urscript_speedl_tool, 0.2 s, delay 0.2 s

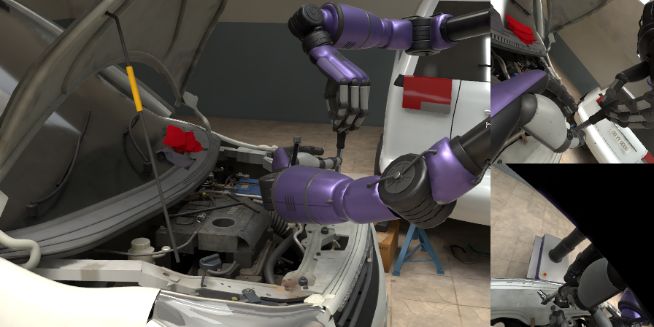R 302 410 1878, -5 100 -3, 78 2 -63, 15, tips 26 60 217, 37 98 219, 7 103 219, -22 96 213, -48 100 192. L 246 504 1839, 82 6 56, 57 0 -82, 53, tips 26 -42 218, 37 -122 220, 7 -121 220, -22 -123 213, -48 -127 191. Camera 726, 0 27 96, 100 -1 0

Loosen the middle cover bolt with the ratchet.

speedl(in_tool([0.000, 0.000, 0.000, 0.00, 0.00, 0.00]), a=5) # right
rq_move(255) # right
set_thumb([0.000, 0.000, 0.000]) # right
set_index([0.000, 0.000, 0.000]) # right
set_middle([0.000, 0.000, 0.000]) # right
set_ring([0.000, 0.000, 0.000]) # right
set_little([0.000, 0.000, 0.000]) # right
speedl(in_tool([-0.003, -0.001, 0.071, 0.00, 0.00, 0.00]), a=5) # left
rq_move(202) # left
set_thumb([0.001, -0.018, 0.000]) # left
set_index([0.000, 0.021, 0.000]) # left
set_middle([0.000, 0.024, 0.000]) # left
set_ring([0.000, 0.020, 0.000]) # left
set_little([0.000, 0.020, 0.000]) # left
